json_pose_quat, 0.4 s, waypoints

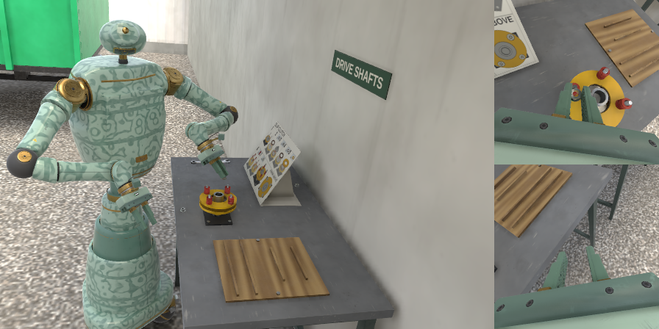R 455 -219 112, 71 4 -71, 6 -100 0, 33. L 439 187 167, 69 11 -71, 16 -99 0, 16. Base. Camera 1398 -995 890, -53 74 -40, 78 61 10
{"right": {"position": [0.455, -0.219, 0.112], "rotation": [0.012, -0.924, -0.025, -0.382], "gripper": 0.033}, "left": {"position": [0.439, 0.187, 0.167], "rotation": [0.031, -0.922, -0.074, -0.379], "gripper": 0.016}, "base": [0.000, 0.000, 0.000]}

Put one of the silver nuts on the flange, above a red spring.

{"right": {"position": [0.455, -0.219, 0.111]}, "left": {"position": [0.461, 0.189, 0.149], "rotation": [0.029, -0.922, -0.070, -0.379], "gripper": 0.014}}
